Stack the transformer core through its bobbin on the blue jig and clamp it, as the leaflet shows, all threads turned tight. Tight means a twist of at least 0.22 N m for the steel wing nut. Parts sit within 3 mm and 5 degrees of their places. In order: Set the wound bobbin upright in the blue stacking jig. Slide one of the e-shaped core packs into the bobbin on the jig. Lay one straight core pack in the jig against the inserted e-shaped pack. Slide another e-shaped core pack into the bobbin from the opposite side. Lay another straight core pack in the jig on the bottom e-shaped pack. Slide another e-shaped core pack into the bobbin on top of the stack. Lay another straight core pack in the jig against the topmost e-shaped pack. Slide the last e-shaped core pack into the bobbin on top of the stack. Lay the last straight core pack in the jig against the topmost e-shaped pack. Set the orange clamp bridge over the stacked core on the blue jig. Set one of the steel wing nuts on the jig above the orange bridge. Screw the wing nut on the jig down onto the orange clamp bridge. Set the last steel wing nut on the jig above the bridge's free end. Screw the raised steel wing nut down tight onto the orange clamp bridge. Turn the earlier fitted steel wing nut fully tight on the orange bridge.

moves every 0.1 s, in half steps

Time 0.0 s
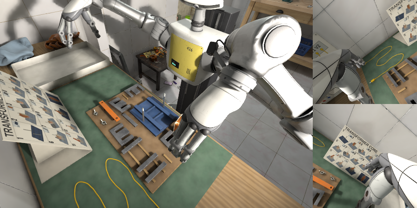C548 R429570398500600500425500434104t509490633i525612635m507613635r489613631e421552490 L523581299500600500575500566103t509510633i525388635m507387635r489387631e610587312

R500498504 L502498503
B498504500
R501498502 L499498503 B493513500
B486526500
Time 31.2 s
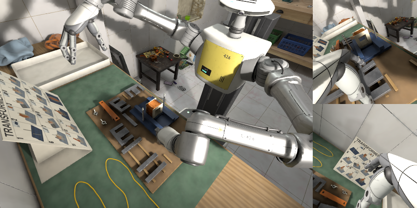C548 R442570371500600500425500434104t509490633i525612635m507613635r489613631e463556467 L517644326513598513565502424100t509508634i525390636m507392636r489456571e612588294

L501502502
L501500502502500499500m499499499
hold
L501500502500500500500m499498499
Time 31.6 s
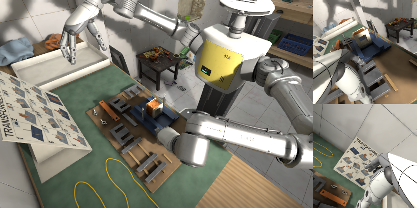C548 R442570371500600500425500434104t509490633i525612635m507613635r489613631e463556467 L518644326513598514565502424100t509508634i525390636m507392635r489456571e612588294

Lt500498500i500499500m500501500
Lt501495500i500502500m500505500
L501500502i500502500m500506500
Lt500501500i500501499
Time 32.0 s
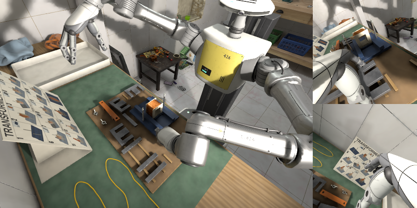C548 R442570371500600500425500434104t509490633i525612635m507613635r489613631e463556467 L517644326513598514565502424095t509506633i525395637m507395635r489456571e612589293

Li500493498m500506500
hold
Lt500498500m500501500
Lt500481503i500506502m500509501r500500499
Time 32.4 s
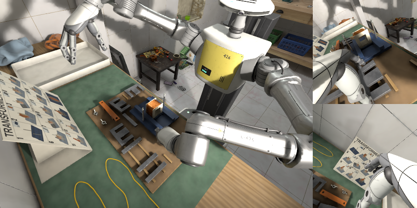C548 R442570371500600500425500434104t509490633i525612635m507613635r489613631e463556467 L517644326513598514565502424098t509507634i525388635m507396635r489456571e612589293

Lt501463502i499517504m499518500r500500497
Lt502450498i499524504m499526498
Lt502453497m499528497r500500497
Lt501453497r500500497
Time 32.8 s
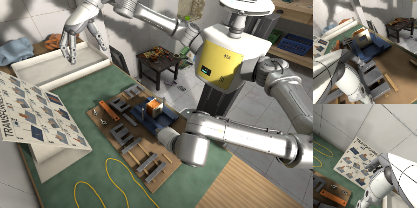C548 R442570371500600500425500434104t509490633i525612635m507613635r489613631e463556467 L517644326513598514565502424090t510502635i525395637m507396635r489456567e612588293

Lt501453496i499518502r500500497
Lt501453496r500499497
L501492502t501453496r500499497e497490502
L502480503499498498500t501454497r500499497
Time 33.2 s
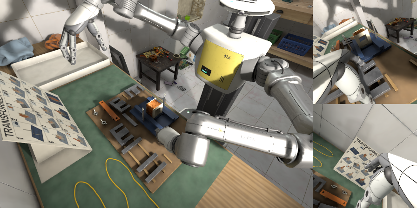C548 R442570371500600500425500434104t509490633i525612635m507613635r489613631e463556467 L517644326513598514566502425090t510502635i525395637m507396635r489455563e612588294

L502466506497494499500t501454497m499528496r500499497
L501458509497488499500t501454497
L501460513496480500500t501454497r500499498
L499472517496472500500t500454497r500499499
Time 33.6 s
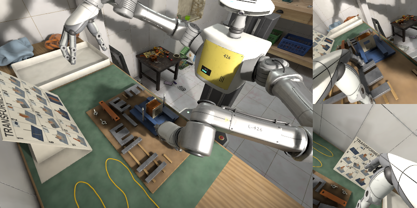C548 R442570371500600500425500434104t509490633i525612635m507613635r489613631e463556467 L517637328512598513574500432090t510502635i525395637m507396635r489454560e614582294

L500480519496466500500t500454497
L499484522494464499500t500454497
L499486522493462500500t500454497
L501486523494462502500t500454497e513468506
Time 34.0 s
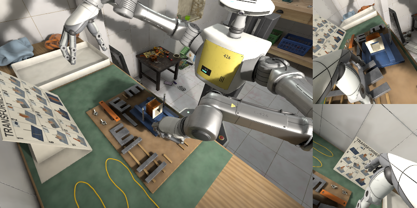C548 R442570371500600500425500434104t509490633i525612635m507613635r489613631e463556467 L517634332509599511589497454090t510502635i525395637m507396635r489454560e619576294

L501484523494462502500t500454497e511466507
L501486523494462502500t500454497
L499486522494462502500t500454497
L501486523496460500500t499454497
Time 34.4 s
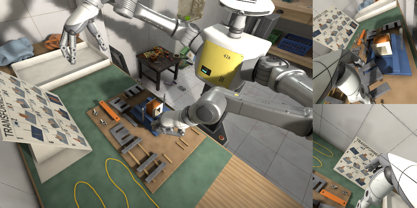C548 R442570371500600500425500434104t509490633i525612635m507613635r489613631e463556467 L516632336506599509598496481090t510502635i525396637m507396635r489454560e621570296

L501486523496460500500t499454497
L499488524497462502500t499454497
L498488523497462502500t499454497
L499486522497460502500t499454497
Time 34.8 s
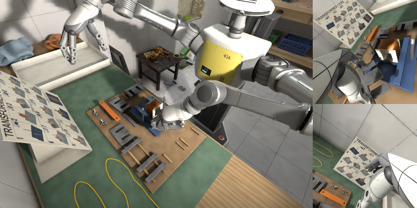C548 R442570371500600500425500434104t509490633i525612635m507613635r489613631e463556466 L516630340503600507599497510090t510502635i525396637m507396635r489454560e619569296

L501486523497460502500t499454497m500528497
L501486523497462502500t499454497
L499488524497462502500t498454497
L499488524497462502500t498454497e454486513
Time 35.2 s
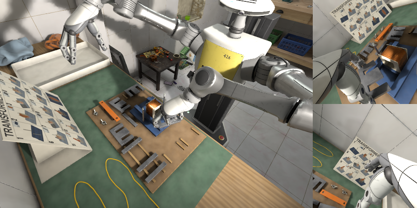C548 R442570371500600500425500434104t509490633i525612635m507613635r489613631e463556466 L515628345499600505593499538089t510502635i526396637m508396635r489454560e612568297

L499486522498460501500t498454497e451480517
L499488522498462501500t498454497e451484517
L499494522497464502500t498454497e450488518
L498504523498468501500t498454497e450494515
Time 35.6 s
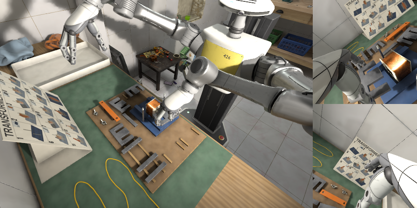C548 R442570371500600500425500434104t509490633i525612635m507613635r489613631e463556466 L514627349496600503579501561090t510502635i526396637m508396635r489454560e603564301

L496520519498476501500t498454497e451508512
L495536515498486501500t498454497e458522508
L498540511500492500500t498454497e471526502
L498530508t498454497e481522500
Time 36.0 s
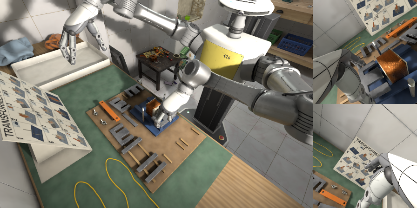C548 R442570371500600500425500434104t509490633i525612635m507613635r489613631e463556466 L513634352495600503572501569090t510502635i526396637m508396635r489454560e594567303

L500514504500500500500t498454497e492514498
Lt498454497e497506499
Lt498454497
Lt498454497
L503498501t498454497
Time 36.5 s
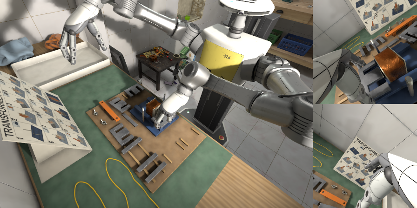C548 R442570371500600500425500434104t509490633i525612635m507613635r489613631e463556467 L513635352496600502572502569090t510502635i526396637m508396635r489454560e593568303

L503500501t498454497
L501502502501500502500t498454497
L499502506t498454497
L496500509t498454497
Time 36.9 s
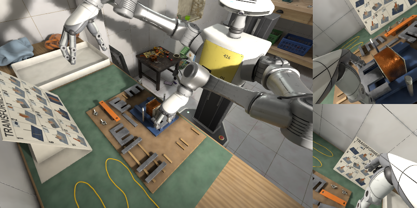C548 R442570371500600500425500434104t509490633i525612635m507613635r489613631e463556467 L513636352495600503572502569090t510502635i526396637m508396635r489454560e592569303

L493498511t498454497
L490498514t498454497
L488496515t498454497
L486496516t498454497
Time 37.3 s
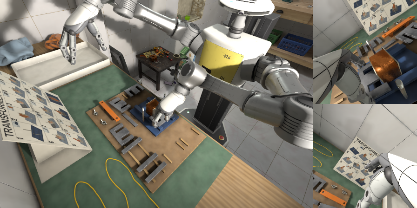C548 R442570371500600500425500434104t509490633i525612635m507613635r489613631e463556467 L510637355495600503572502569090t510502635i526396637m508396635r489454560e589570304

L487496517t497454497
L487496517t497454497
L487496517t497454497
L487496517t497454497i499517503
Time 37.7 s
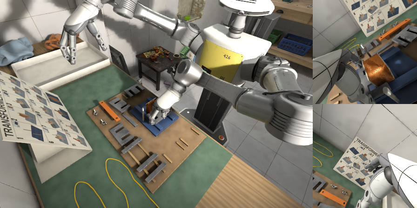C548 R442570371500600500425500434104t509490633i525612635m507613635r489613631e463556466 L507637358495600503572502569090t510502635i526396637m508396635r489454560e584570306

L488496515501500502500t497454497
L491498513t497454497
L495498510t497454496
L495498508t497454496e488498510
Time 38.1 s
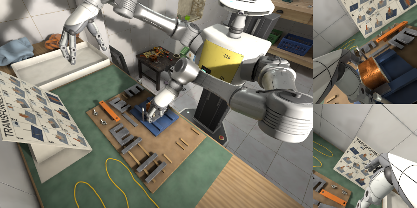C548 R442570371500600500425500434104t509490633i525612635m507613635r489613631e463556467 L504637361495600503572502569090t510502635i526396637m508396635r489454560e581570308

L497500507t497454496
L499500506t497454497
L501500502t497454497
Lt497454497
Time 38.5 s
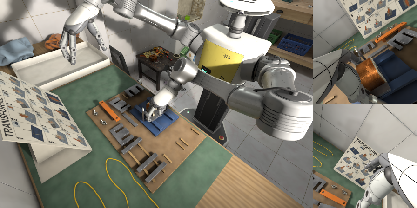C548 R442570371500600500425500434104t509490633i525612635m507613635r489613631e463556467 L504637362494600503572502569090t510502634i526396637m508396635r489454560e580570309

Lt497454497
Lt497454497
L503500501t497465499i500513502m499521498
Lt499488501i500504501m500507500
L501498502t500501500i499500500m500500501
Li500501500m500499500
Li500501500
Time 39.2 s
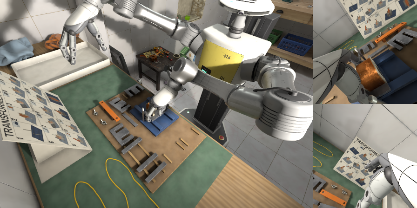C548 R442570371500600500425500434104t509490633i525612635m507613635r489613631e463556466 L503637362494600503572502569094t509505634i525395637m508395635r489454560e580570309

L503498501t500500501m500499500
hold
Lm500499500
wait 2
Ri499500500m500493500r500498500
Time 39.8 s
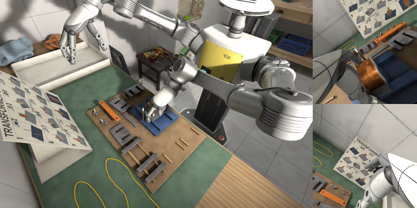C548 R442570371500600500425500434104t509490633i525612635m507613635r489613631e463556467 L503637362494600503572502569095t509506634i525396637m508394635r489454560e580570309

Ri496500500m499472494r499479500
Ri493500500m499446474r499445485 Lt500498500
Ri493500499m500446451r500438458
Rr501458444 Lt500497501i501500500
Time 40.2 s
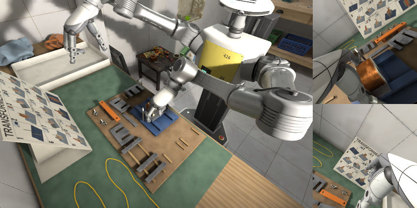C548 R442570371500600500425500434078t509490633i518610635m505557608r488557614e463556467 L503637362494600503572502569095t509506634i526396637m508394635r489454560e580570309

Ri498502499m501490478r502486458
Rr501498482 Lt500496501
Rm500499494r501500495
R504500500m500500494 L504496500
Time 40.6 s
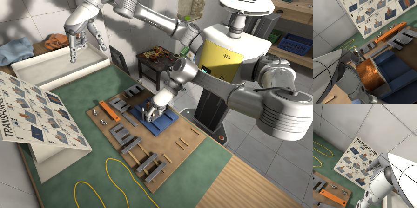C548 R442570371500600500425500434072t509490633i516609635m506547584r489543572e463556467 L503637362494600503572502569095t509505634i526395637m508394635r489454560e580570309

R511508491r500500499 L508486495t501496501
R520516480 L513472487i500501500
R529526467 L518460472500504500500
R537536458 L522454456499510498500t500500501i500497499m500499500r500501501
